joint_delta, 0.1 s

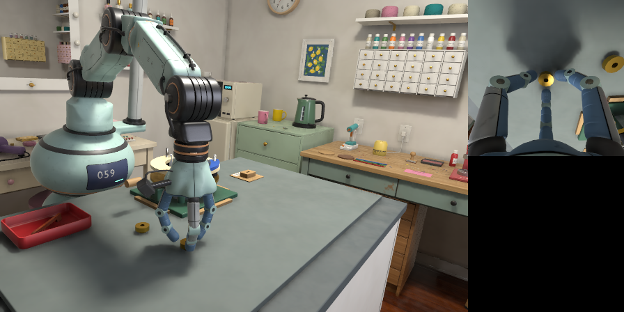R joints 15 60 51 1 64 -161, 648 -174 37, 0 0 -100, -83 56 0, 34, tips 0 -25 146, 22 13 146, -21 13 146. Torso joints 310. Base. Camera 1036 -553 334, -59 76 -25, 78 63 7

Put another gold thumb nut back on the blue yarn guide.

R500504502500493500499t500500500i500500500m501501500 B500500500
